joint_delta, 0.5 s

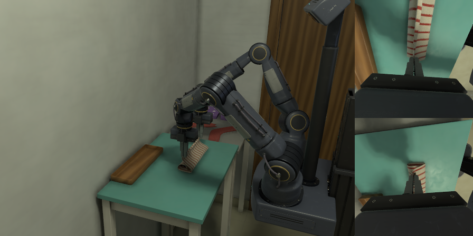R joints -21 35 -16 96 -13 54 -75, 484 -165 78, -1 0 -100, -100 -1 1, 2. L joints -8 44 21 91 -37 63 -43, 482 55 78, -1 0 -100, -100 -1 1, 2. Torso joints 475. Base. Camera 21 1272 744, 35 -87 -36, -92 -38 1

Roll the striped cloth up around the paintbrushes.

R539585510448505457486503 L508577474449471462487498 B500500500
